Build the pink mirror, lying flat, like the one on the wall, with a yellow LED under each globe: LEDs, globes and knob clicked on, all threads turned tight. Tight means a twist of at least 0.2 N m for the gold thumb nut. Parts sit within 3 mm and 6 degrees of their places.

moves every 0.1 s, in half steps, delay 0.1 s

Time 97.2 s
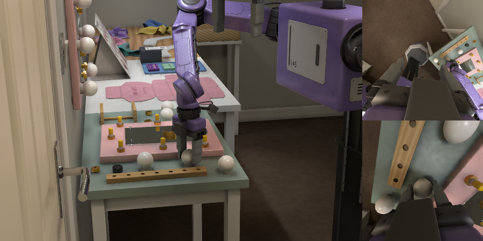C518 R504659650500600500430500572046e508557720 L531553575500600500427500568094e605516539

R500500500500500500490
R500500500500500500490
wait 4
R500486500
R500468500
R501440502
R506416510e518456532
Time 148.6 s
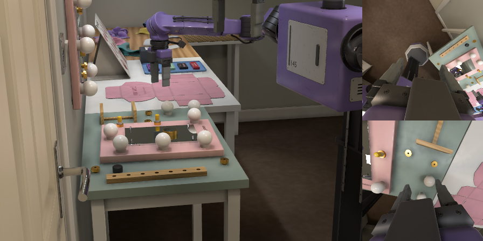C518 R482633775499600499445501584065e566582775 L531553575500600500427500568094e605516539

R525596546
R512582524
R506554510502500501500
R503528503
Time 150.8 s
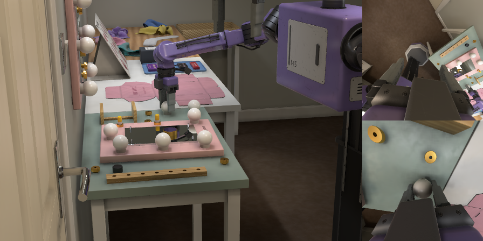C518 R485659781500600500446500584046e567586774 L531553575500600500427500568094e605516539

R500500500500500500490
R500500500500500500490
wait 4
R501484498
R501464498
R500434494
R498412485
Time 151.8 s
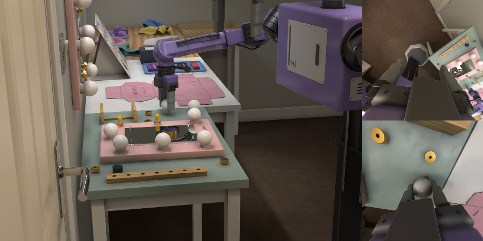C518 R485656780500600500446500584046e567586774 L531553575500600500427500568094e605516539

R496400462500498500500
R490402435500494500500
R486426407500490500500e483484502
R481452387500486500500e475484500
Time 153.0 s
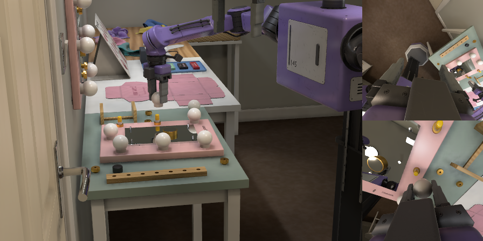C518 R478639733501600500431500572046e551572772 L531553575500600500427500568094e605516539

R497526474
hold
R499506498
hold
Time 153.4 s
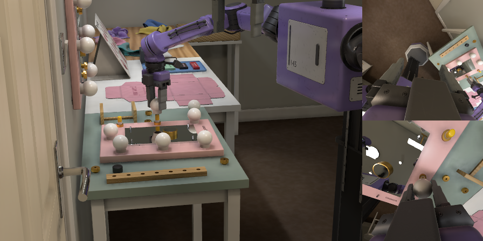C518 R478642730500600500430501572046e549570771 L531553575500600500427500568094e605516539

hold
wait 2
R500512500
R500524500
R500534500
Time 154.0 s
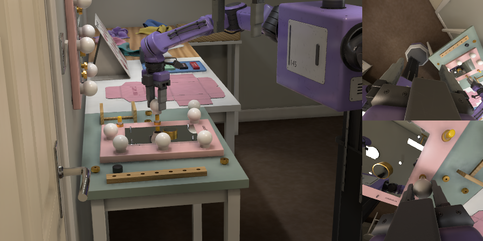C518 R478642730500600499430501572046e549570771 L531553575500600500427500568094e605516539

R500534500
R502530501
R502522501
R500516500
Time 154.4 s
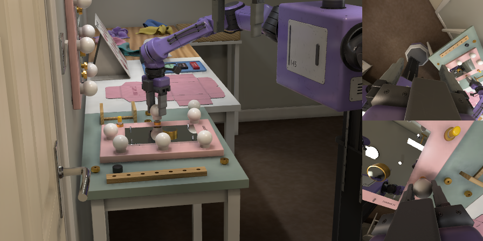C518 R478648730501600500430501572046e547570770 L531553575500600500427500568094e605516539

R500514500
R500512500
R500512500
hold
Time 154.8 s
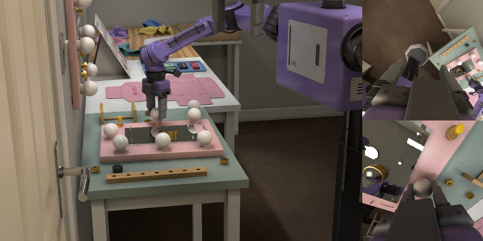C518 R478650730500600499430501572046e547569770 L531553575500600500427500568094e605516539

hold
hold
hold
R500508500
R500516500
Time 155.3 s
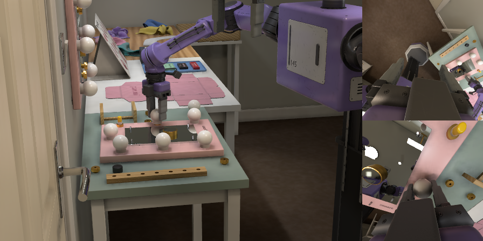C518 R478651730500600499430501572046e546569770 L531553575500600500427500568094e605516539

R500522500
R500524500
R502530501
R502534501
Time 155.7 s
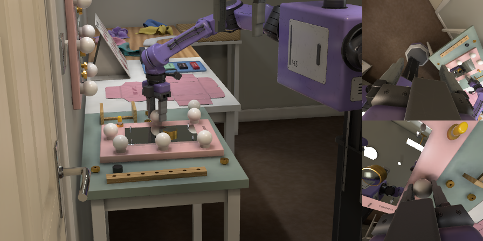C518 R478652730499600500430500572046e545569769 L532553575499600500427499568094e605516539

hold
hold
R500530500
hold
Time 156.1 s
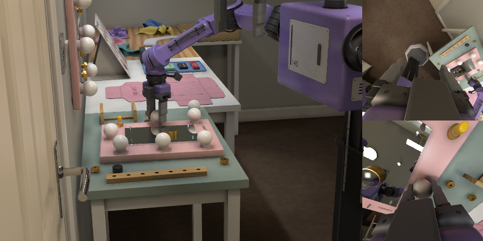C518 R477653730499600500430499572046e545569769 L532553575500600500427499568094e605516539

hold
hold
R500512500
R500500500
R502498501
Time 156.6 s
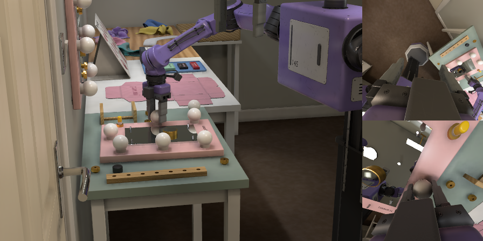C518 R477653730500600500430500572046e545569769 L532553575500600500427500568094e605516539

R502496501
hold
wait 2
R500500500500500500500
hold
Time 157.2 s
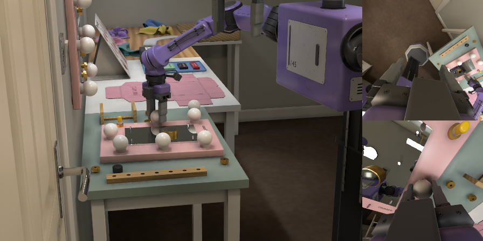C518 R477653730500600500430500572046e546569770 L531553575500600500427500568094e605516539

hold
hold
R502500501500500500515
hold
hold
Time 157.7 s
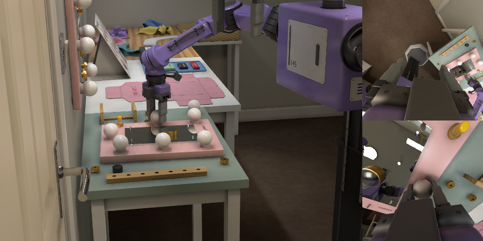C518 R478653730500600500430500572061e546569770 L531553575500600500427500568094e605516539

hold
R500498500
R499484498
R500462500
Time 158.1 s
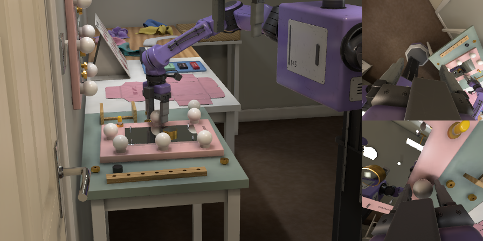C518 R478653730500600500430500572061e546569770 L531553575500600500427500568094e605516539

R503430505
R510404515500500500504
R525396538501506498500
R542404565501514498500
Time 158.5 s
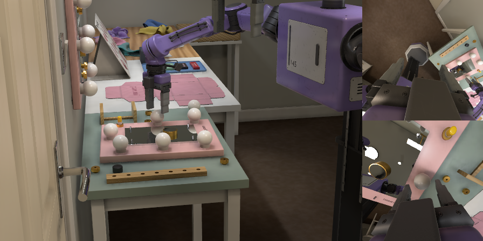C518 R478642731499600500430500572065e550571771 L531553575500600500427500568094e605516539

R560432593501522498500
R573460613500526500500
R581484623500528500500
R585496629501530498500
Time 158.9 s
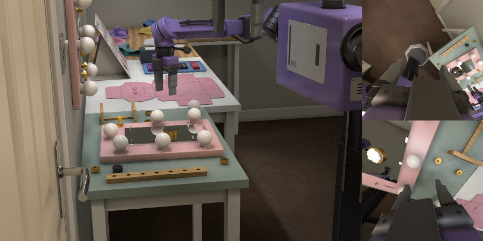C518 R489631747499600499440500580065e568583775 L531553575500600500427500568094e605516539

R585500629501530498500
R585502629502530499500
R582512626502530499500e590538483
R579526621502532499500e578536480
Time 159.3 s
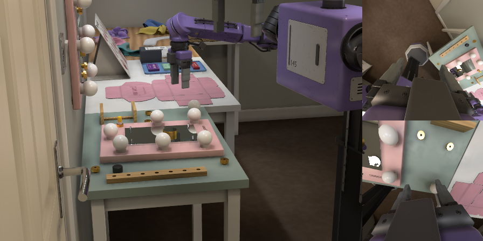C518 R501631767499600499453500588065e584590774 L531553575500600500427500568094e605516539

R566556601501526498500e561546475
R552582576e545552471
R533590546e526550472
R518580526e514540477
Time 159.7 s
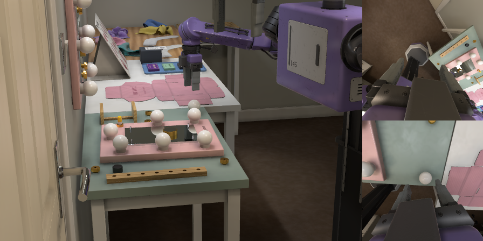C518 R510639780499600499463500593065e592596771 L531553575500600500427500568094e605516539

R506554510
hold
hold
hold
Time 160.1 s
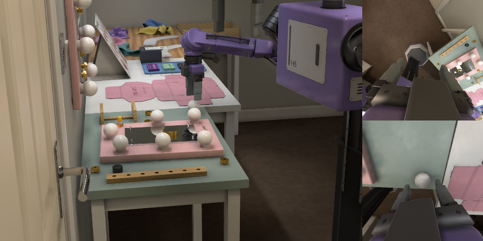C518 R511648782500600500464500593065e593601768 L531553575500600500427500568094e605516539

hold
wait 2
R501512498
R502524499e504496501
R502540499e503492503
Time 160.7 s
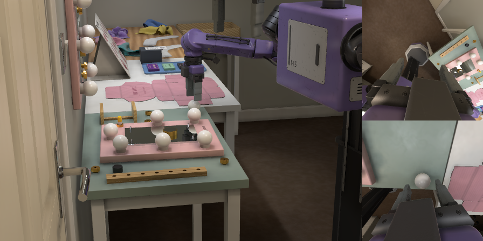C518 R511650782500600500464500593065e594601768 L531553575500600500427500568094e605516539

R502550501e504484507
R500550500e502484509
R500542500e500488506
R500526500e499492504
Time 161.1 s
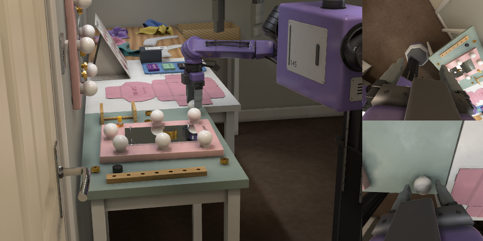C518 R511657782500600500464500593065e594599769 L531553575500600500427500568094e605516539

hold
hold
R500500500500500500460
R500500500500500500460
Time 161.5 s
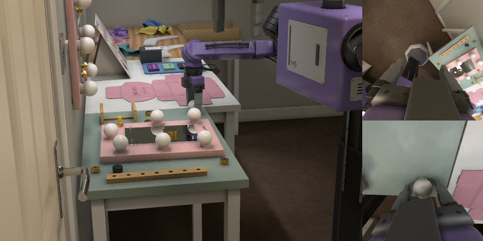C518 R511659782500600500464500593062e594598769 L531553575500600500427500568094e605516539

R500500500500500500460
R500500500500500500490
R500500500500500500490
R500500500500500500490
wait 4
R500480500
R499458498
R492422492e496472514
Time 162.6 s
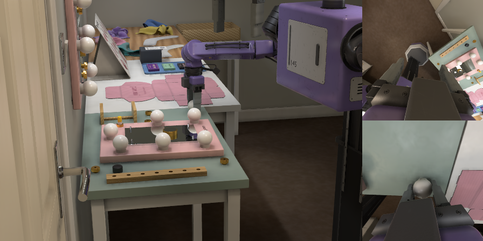C518 R511658782500600500464500593046e594598769 L531553575500600500427500568094e605516539

R482398483e487462519
R458392464500494500500e462456525
R433406443501490498500e434452528
R409436424501486498500
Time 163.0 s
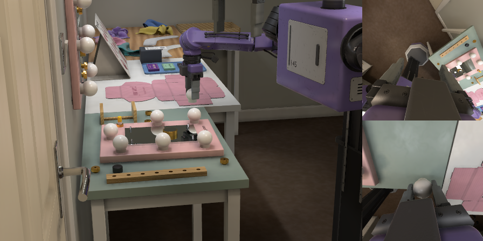C518 R507643779499600500463500593046e590591773 L531553575500600500427500568094e605516539

R391466411500484500500
R385486405500484500500
R382496400499484502500
R382498400499484502500
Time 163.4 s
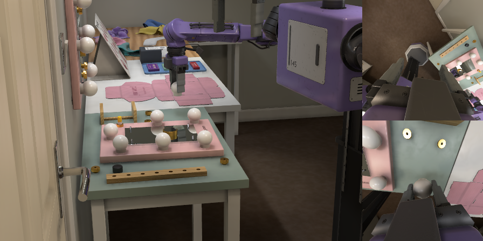C518 R493637767501600500456500590046e577585775 L531553575500600500427500568094e605516539

R382500400499484502500
R382500400499486502500
R381500402499486502500
R380500401499484502500
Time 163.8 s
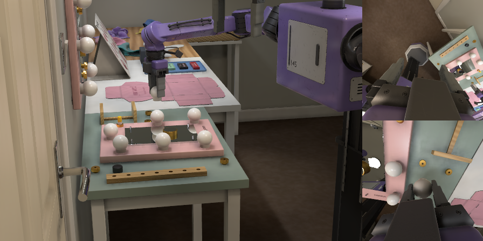C518 R475637752501600500448500586046e555574773 L531553575500600500427500568094e605516539

R380500401499484502500
R385506405499484502500
R393512411499484504500
R417524430
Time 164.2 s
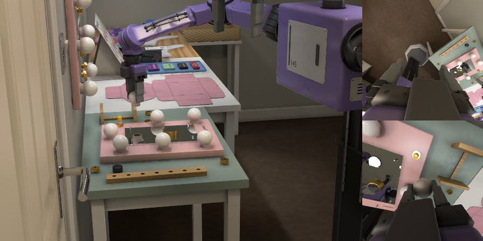C518 R457637736501600500442501581046e533561761 L531553575500600500427500568094e605516539

R444532454
R471528478
hold
hold
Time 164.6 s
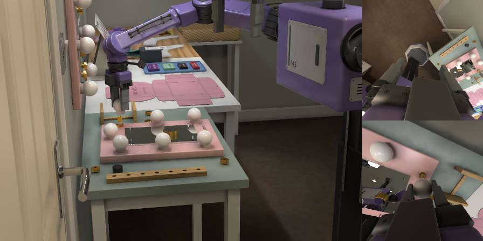C518 R446641727500600500438500578046e522560750 L531553575500600500427500568094e605516539

hold
hold
hold
hold
hold
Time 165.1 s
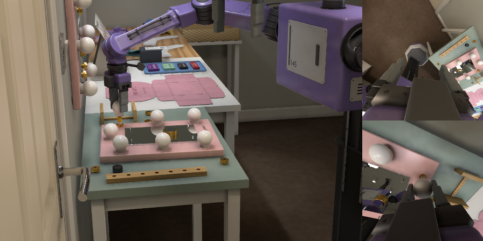C518 R445642727500600500438500578046e522560750 L531553575500600500427500568094e605516539

R500512500
R500524500
R500534500
R500536500
R500530500
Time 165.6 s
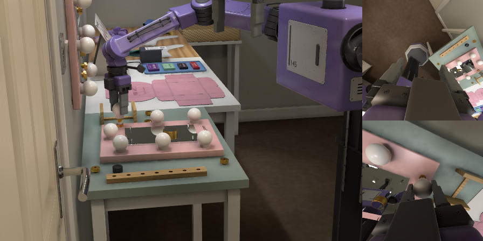C518 R445645727500600500438500578046e521561749 L531553575500600500427500568094e605516539

R500524500
R502518501
R500514500
R500512500
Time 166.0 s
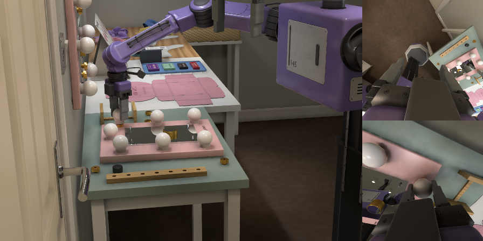C518 R445649727500600500438500578046e520562748 L531553575500600500427500568094e605516539

R500510500
hold
R500504500
hold
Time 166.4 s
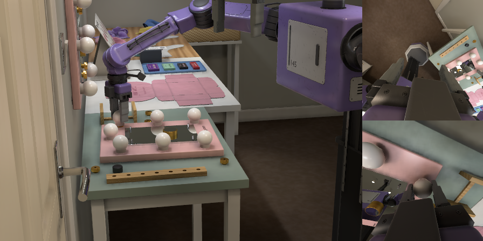C518 R445651727500600500438500578046e520563747 L531553575500600500427500568094e605516539

hold
hold
R500508500
R500518500
R502526501
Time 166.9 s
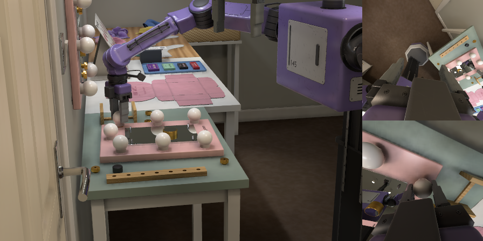C518 R445652727500600500438500578046e520563747 L531553575500600500427500568094e605516539

R502530501
R502536501
R500542500
R502542501
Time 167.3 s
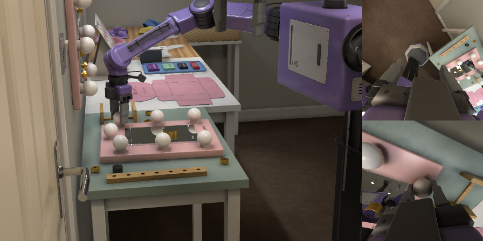C518 R445652727498600500438499578046e519563747 L532553575499600500427499568094e605516539

R500540500501498496500
hold
hold
hold
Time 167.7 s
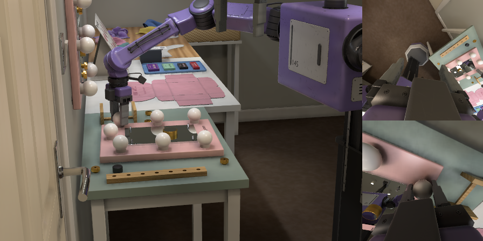C518 R445653727498600500438499578046e519564746 L532553575499600500427499568094e605516539

hold
R502514501e503508505
R502500501
R502496499
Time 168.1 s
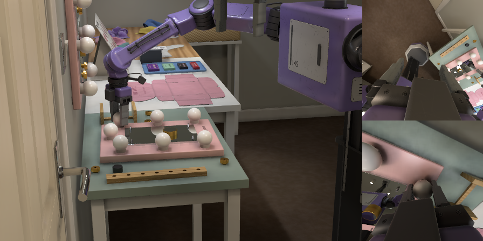C518 R445654727498600501438498578046e519564746 L532553575500600500427499568094e605516539

hold
R502496501
hold
hold
hold
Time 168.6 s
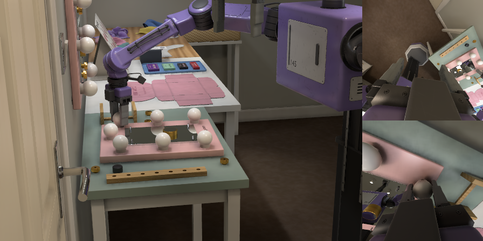C518 R445654727499600501437499578046e519564747 L531553575500600500427500568094e605516539

hold
R502496501499500498515
hold
hold
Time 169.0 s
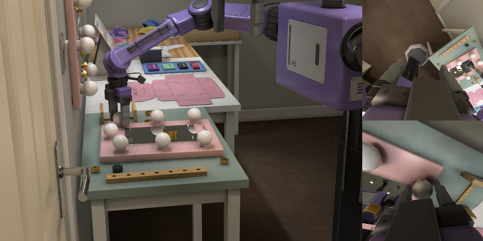C518 R445653727500600501437499578061e519564747 L531553575500600500427500568094e605516539

hold
R501492498
R501474498
R501444498
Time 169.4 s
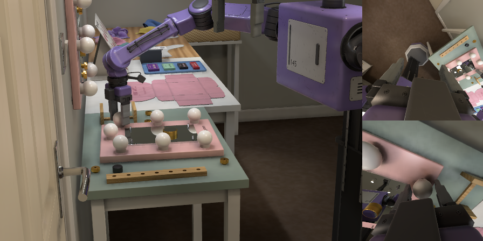C518 R445652727500600500437500578061e520563747 L531553575500600500427500568094e605516539

R501410496
R509400473
R525414436e512464509
R540442399501500496486e503472497
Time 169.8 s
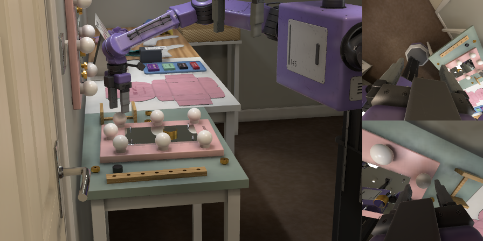C518 R447638723500600500438500578061e522558750 L531553575500600500427500568094e605516539

R550468377e493476486 L501500498
R551486365503500497500e483476471
R550496360503500497500e474478458
R542500358503500497500e466478441 L500500500
